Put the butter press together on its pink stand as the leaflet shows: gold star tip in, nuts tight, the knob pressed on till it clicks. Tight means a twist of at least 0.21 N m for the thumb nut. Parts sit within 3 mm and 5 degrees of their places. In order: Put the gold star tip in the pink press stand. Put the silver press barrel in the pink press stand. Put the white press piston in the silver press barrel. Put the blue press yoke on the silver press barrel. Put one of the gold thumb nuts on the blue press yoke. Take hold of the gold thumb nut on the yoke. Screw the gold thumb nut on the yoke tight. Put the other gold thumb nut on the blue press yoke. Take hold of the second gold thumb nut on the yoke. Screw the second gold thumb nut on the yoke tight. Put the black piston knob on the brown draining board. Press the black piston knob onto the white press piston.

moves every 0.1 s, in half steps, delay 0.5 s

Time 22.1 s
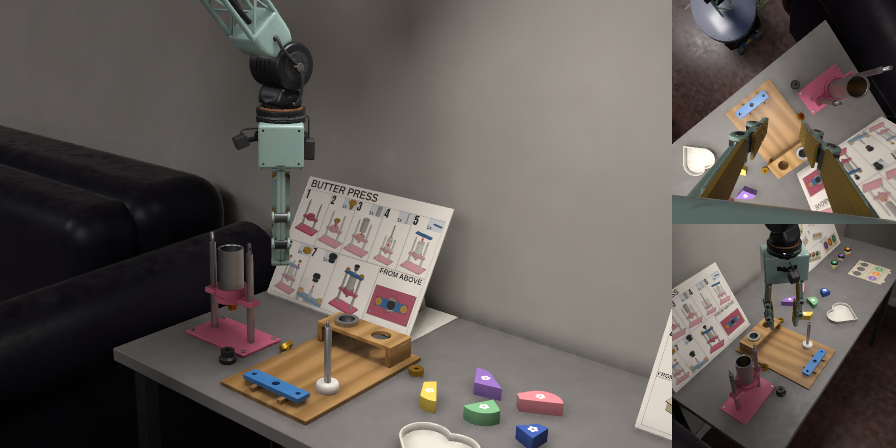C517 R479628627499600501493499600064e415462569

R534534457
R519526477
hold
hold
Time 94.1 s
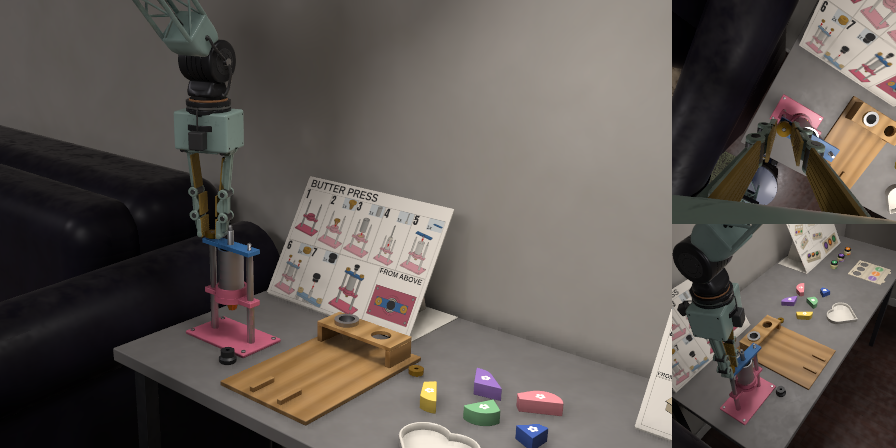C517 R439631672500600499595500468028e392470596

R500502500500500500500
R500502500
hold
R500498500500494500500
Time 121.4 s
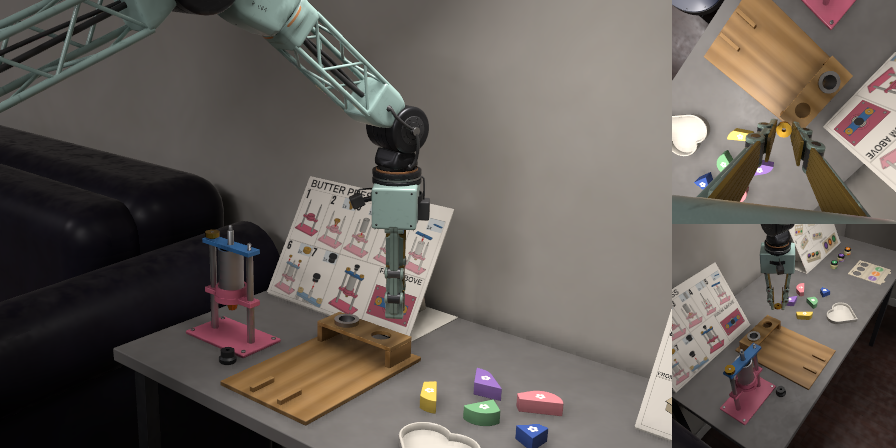C517 R530653627502600500509499600029e448502571

R410456535497440505500
R410456533499438504500
R410454533499438504500
R412454533499440504500
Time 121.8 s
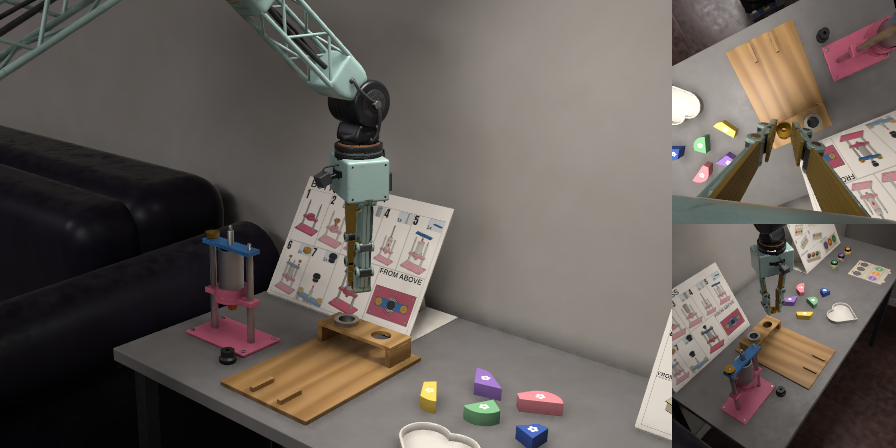C517 R512643634502600500465500594029e436488574

R412456535498440502500
R410460535498438502500
R410464533499440504500
R414478532499444504500
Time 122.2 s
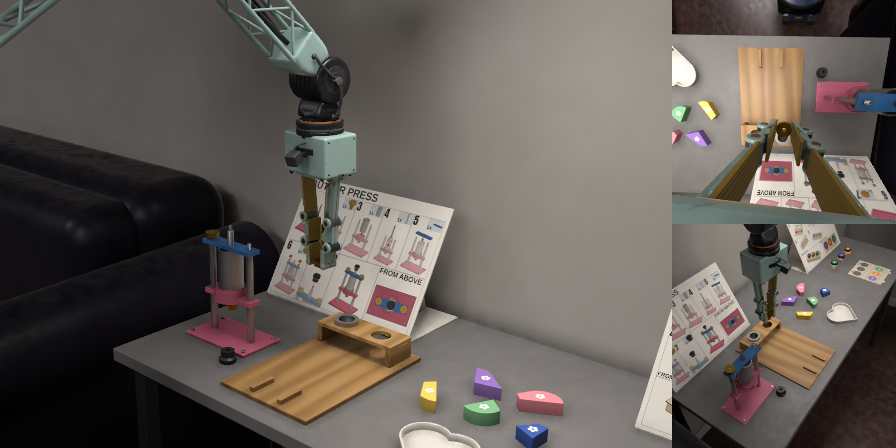C517 R493634641502600500429501570029e424477577

R423496529499450504500
R452516519498464502500
R479528509500480502500
R496522501501492504500
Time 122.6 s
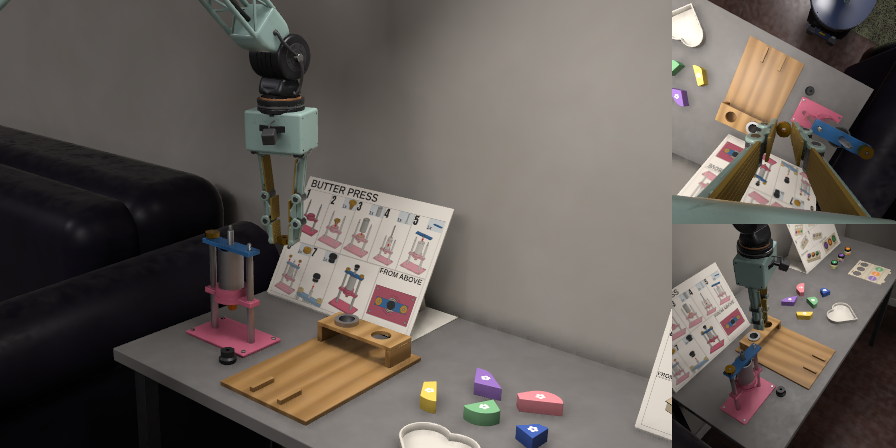C517 R473624649502600500404502528029e408465580

hold
hold
hold
R500502500
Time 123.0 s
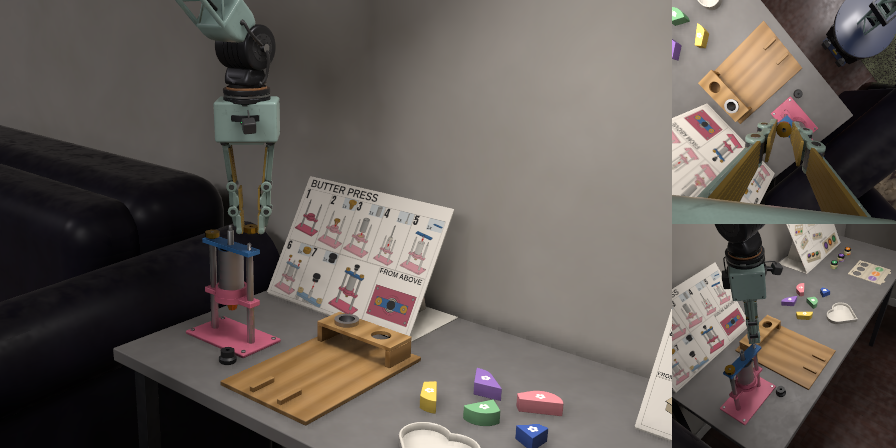C517 R460623653502600499400502498029e402463582

hold
R500502502
hold
hold
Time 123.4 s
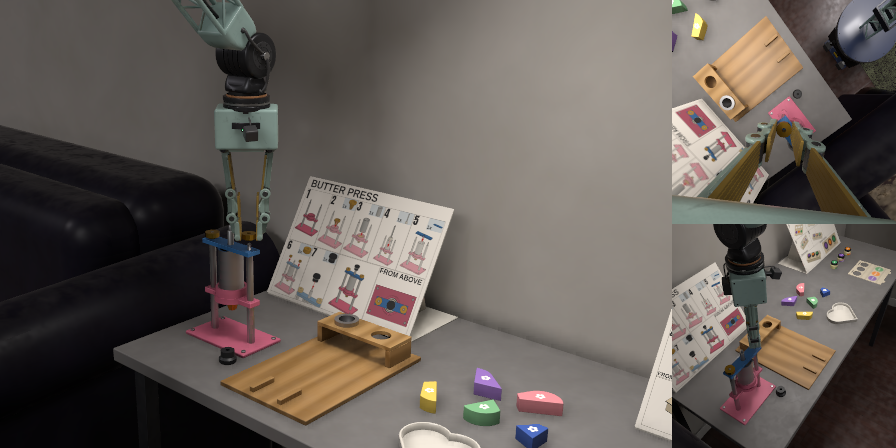C517 R460626653500600499400500495029e403465583

hold
R500506500
R500512500
R500514500
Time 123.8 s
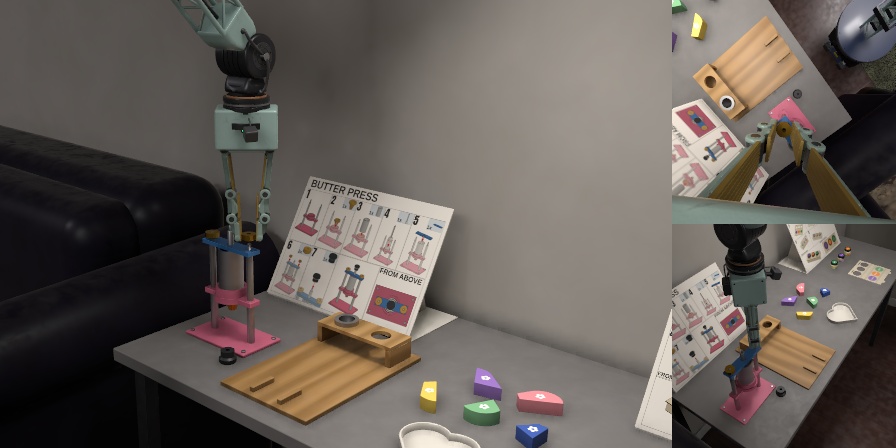C517 R460626654500600499400500495029e404465583

R500514500
R500514500
R500514500
hold
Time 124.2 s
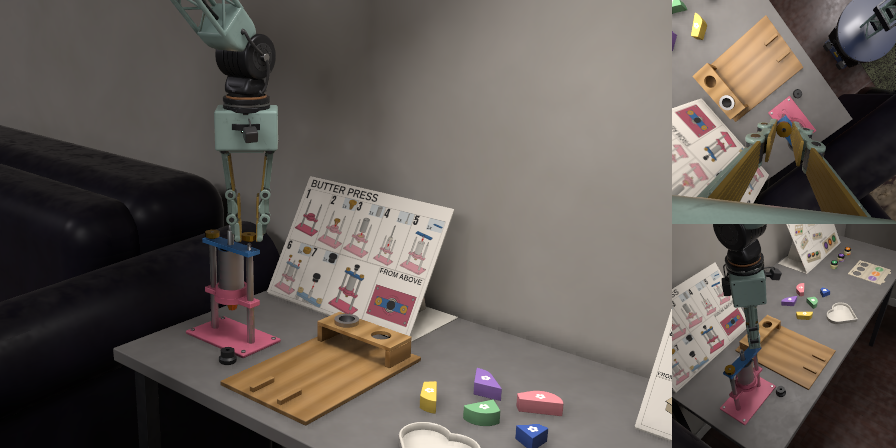C517 R460627654500600499400500495029e404466584

R500502500
hold
hold
R500502500500534500500
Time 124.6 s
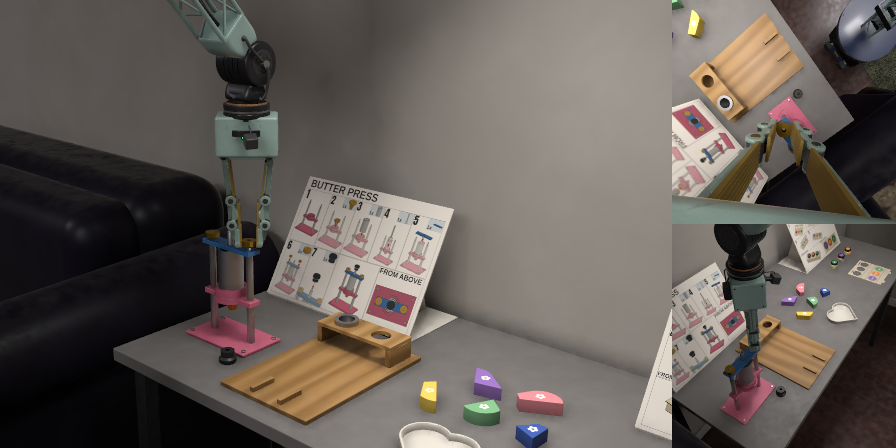C517 R460630654500600499400500495029e404467585

R500502500500568500500
R500502500500586500500
R500502500502588500500
R500502500500588498500
R500502500500588498500
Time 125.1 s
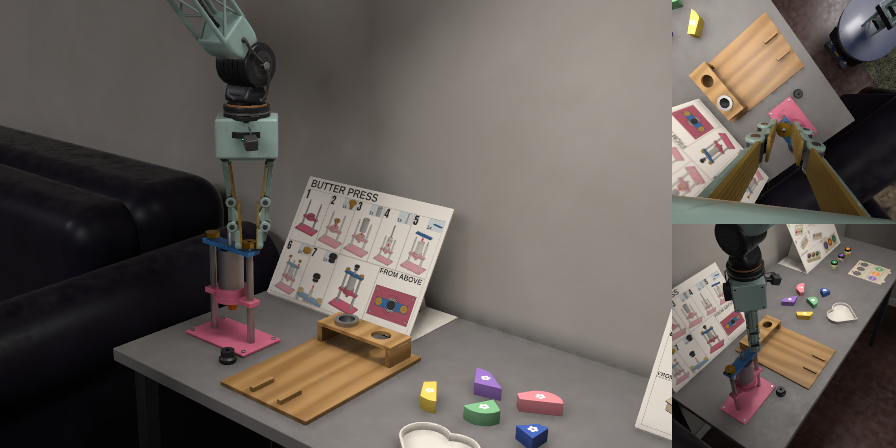C517 R460630654500600499400500496028e405467585

R500502500500586500500
R500502500500586500500
R500502500500586500500
R500502500500586500500
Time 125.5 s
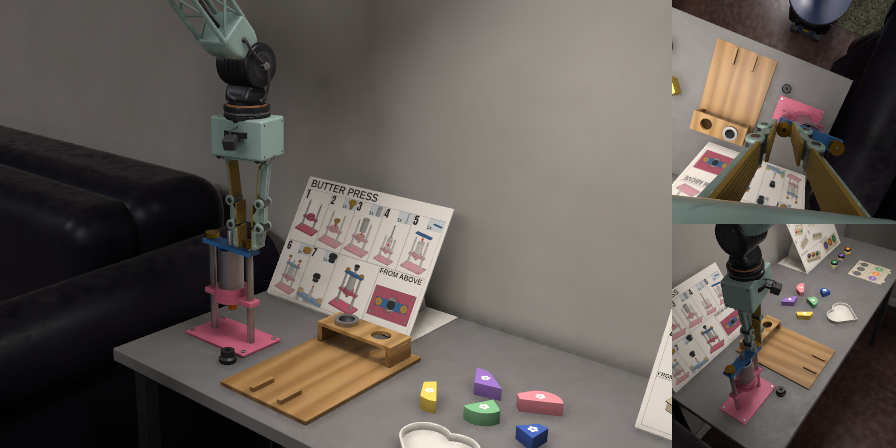C517 R460630654500600500420500561028e405467585

R500500498502586500500
R500500498500586500500
R500500500500586500500
R500500500500586500500
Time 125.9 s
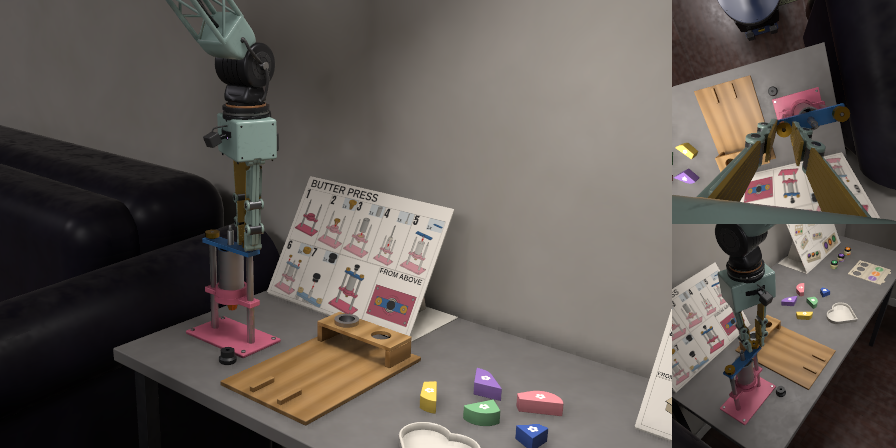C517 R460630654501600499464501593028e404467585

R500500498500586500500
R500500498500586500500
R500500498500588500500
R500500498500588500500
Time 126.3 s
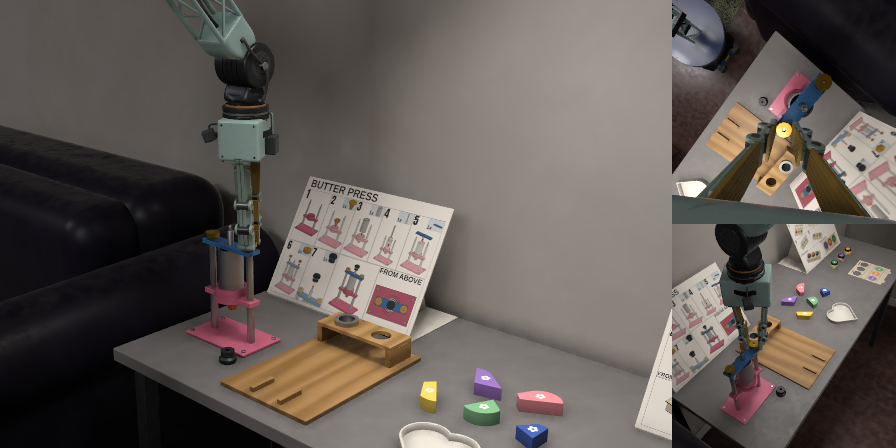C517 R460630654500600499532500595028e404467585

R500500498500586500500
R500500498500586500500
R500500498500586500500
R500500498500588500500
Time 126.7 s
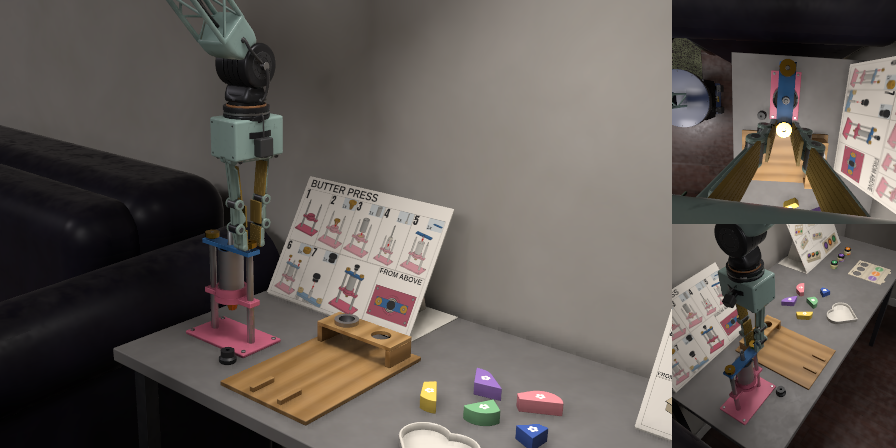C517 R460630654500600499582500558028e405467585

R500500498500586500500
R500500500500564500500
R500500500500530500500
R500500500500508498500
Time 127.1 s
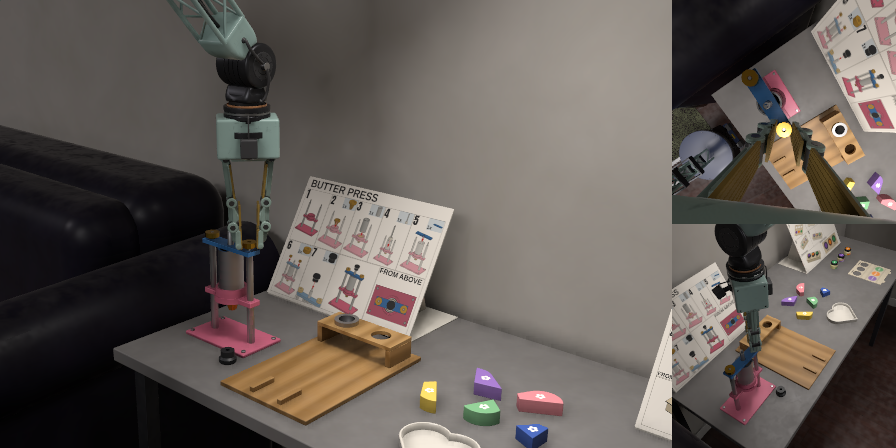C517 R460630654500600500600500507028e405467585

hold
hold
R500500500500500498510
hold
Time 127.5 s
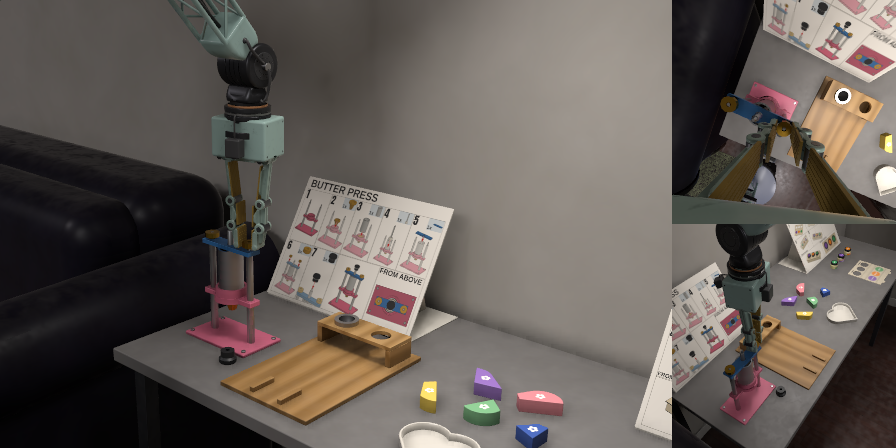C517 R460630653500600500590500456027e405467585

hold
hold
hold
hold
hold
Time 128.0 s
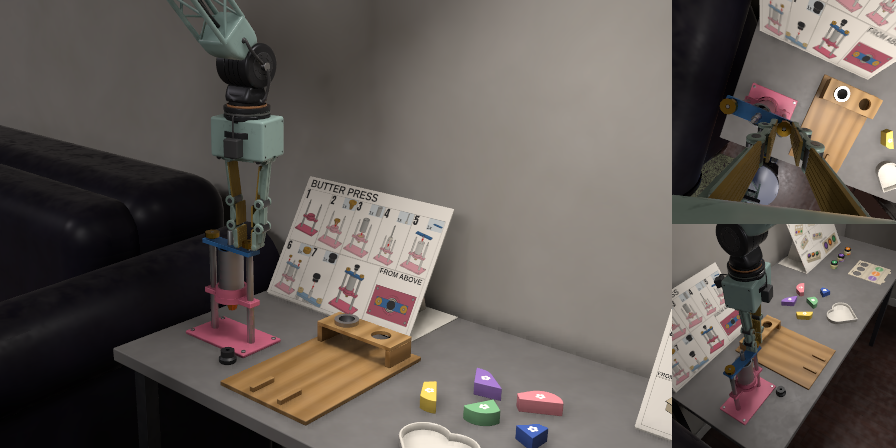C517 R460630653500600500589500455027e405467585

R500498502500478500500
R500498502500446500500
R500500500500424500500
R500500500498416500500
R500500500498416500500
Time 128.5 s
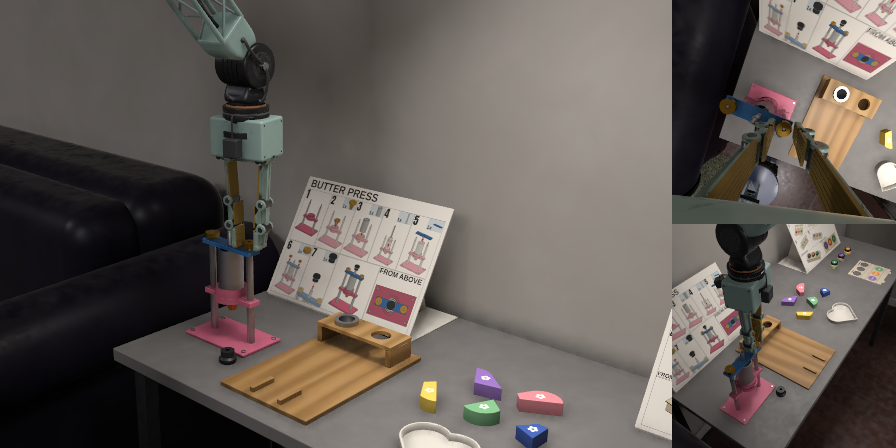C517 R460630654501600500589499455037e404467585

R500500500500416502500
R500500500500416502500
R500500500500416500500
R500500500500418500500
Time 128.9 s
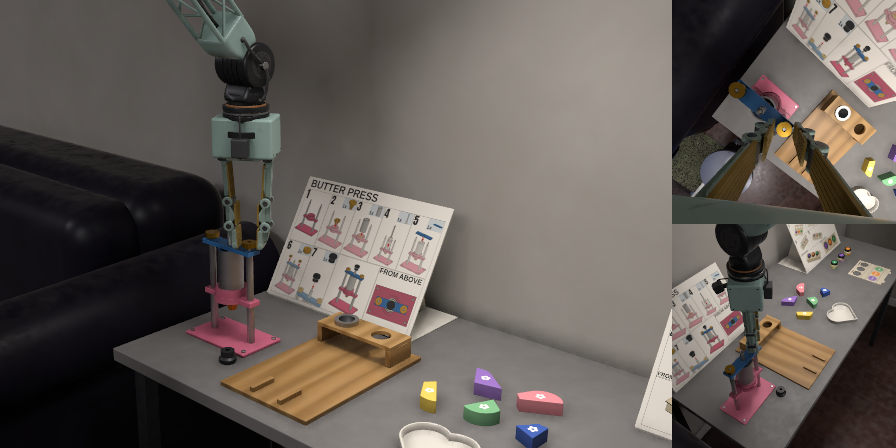C517 R460630654501600500600499493037e404467585

R500500500500418500500
R502500500500416500500
R500500500500416500500
R500500500500416500500
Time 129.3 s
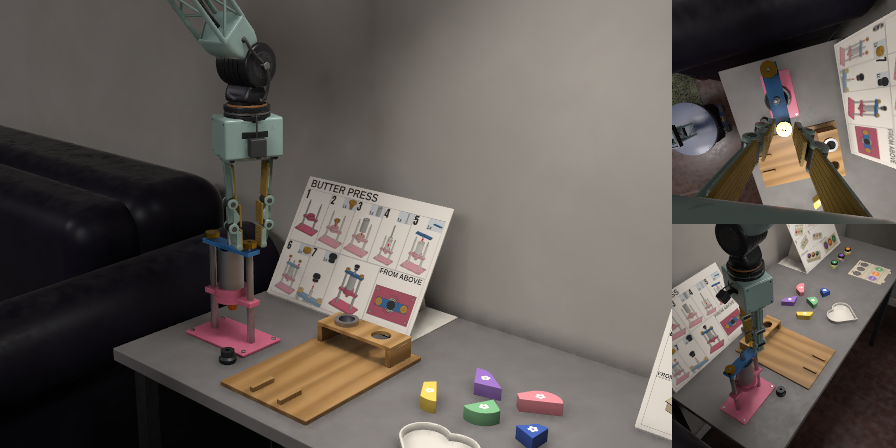C517 R460630654500600499582500558037e405467585

R500500500500418500500
R500500500498418500500
R500500500498416500500
R500500500500416500500
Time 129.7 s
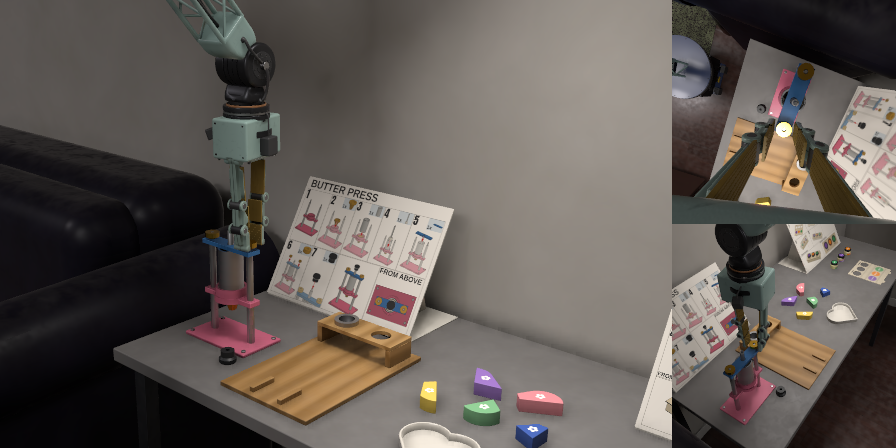C517 R460630654500600500541500591037e405467585

R500500500500416502500
R500500500500418500500
R500502500500418500500
R498500500500416500500
